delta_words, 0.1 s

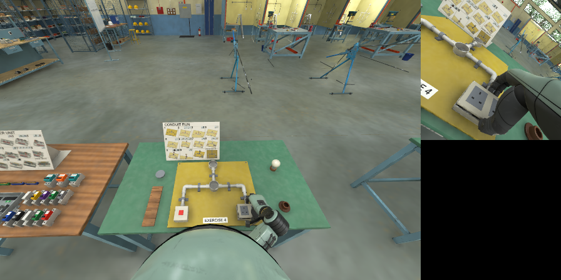R 229 835 279, -1 100 0, -2 0 100, 69, tips 19 12 149, 31 100 150, 8 101 150, -13 52 67. Base. Head 0 45. Camera 891, 0 71 71, 100 0 0

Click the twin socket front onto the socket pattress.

R down 3 tipaway 0 close 15t501525497i498488500m500488498r500500500 B500500500
